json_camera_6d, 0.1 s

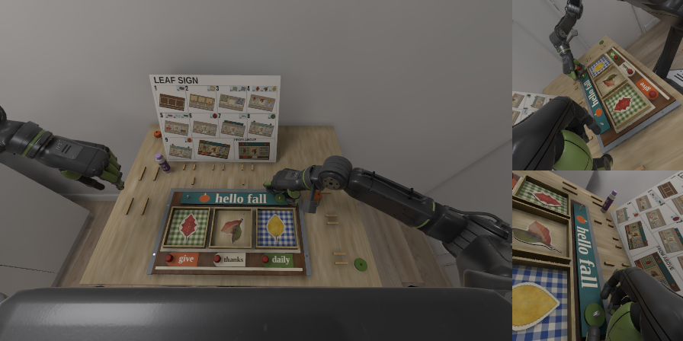R 77 90 631, -6 61 79, -86 -43 27, 24, tips 16 20 106, 16 74 107, 6 44 74, -9 40 66, -21 39 60. L -354 38 466, 0 56 83, -100 -1 0, 18, tips 15 -23 124, 15 -70 125, 6 -43 74, -10 -40 66, -21 -39 60. Base. Head 0 56. Camera 1405, 0 -56 -83
{"right": {"position": [0.077, 0.090, 0.631], "rotation": [-0.504, 0.664, -0.552, -0.862, -0.432, 0.267], "gripper": 0.024, "thumb": [0.016, 0.020, 0.106], "index": [0.016, 0.074, 0.107], "middle": [0.006, 0.044, 0.074], "ring": [-0.009, 0.040, 0.066], "little": [-0.021, 0.039, 0.060]}, "left": {"position": [-0.354, 0.038, 0.466], "rotation": [-0.009, 0.828, -0.560, -1.000, -0.009, 0.002], "gripper": 0.018, "thumb": [0.015, -0.023, 0.124], "index": [0.015, -0.070, 0.125], "middle": [0.006, -0.043, 0.074], "ring": [-0.010, -0.040, 0.066], "little": [-0.021, -0.039, 0.060]}, "base": [0.000, 0.000, 0.000], "head": [0.000, 0.976]}

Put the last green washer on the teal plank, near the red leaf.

{"right": {"position": [0.097, 0.099, 0.612], "rotation": [-0.418, 0.703, -0.575, -0.907, -0.359, 0.220], "gripper": 0.025, "thumb": [0.016, 0.020, 0.106], "index": [0.016, 0.074, 0.107], "middle": [0.006, 0.044, 0.074], "ring": [-0.009, 0.040, 0.066], "little": [-0.021, 0.039, 0.060]}, "left": {"position": [-0.354, 0.038, 0.466], "rotation": [-0.009, 0.829, -0.559, -1.000, -0.009, 0.002], "gripper": 0.018, "thumb": [0.015, -0.024, 0.124], "index": [0.015, -0.069, 0.125], "middle": [0.006, -0.043, 0.073], "ring": [-0.010, -0.040, 0.066], "little": [-0.021, -0.040, 0.059]}, "base": [0.000, 0.000, 0.000], "head": [0.002, 0.977]}
